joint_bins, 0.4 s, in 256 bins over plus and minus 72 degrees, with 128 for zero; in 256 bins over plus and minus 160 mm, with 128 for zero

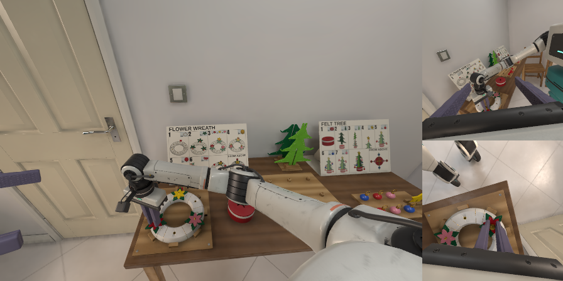R joints 62 12 -64 71 -123 98 -75, 532 -74 829, 0 0 -100, 82 57 0, 17. L joints 43 36 -9 107 -68 86 -38, 437 97 1164, 3 -96 -28, -100 -2 -3, 128. Torso joints 370. Base. Head -36 30. Camera 143 -53 1364, 70 -51 -50, -59 -81 0

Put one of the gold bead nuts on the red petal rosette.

123 123 139 125 117 133 203 22 128 128 128 128 128 128 128 255 128 128 128 128 128 128
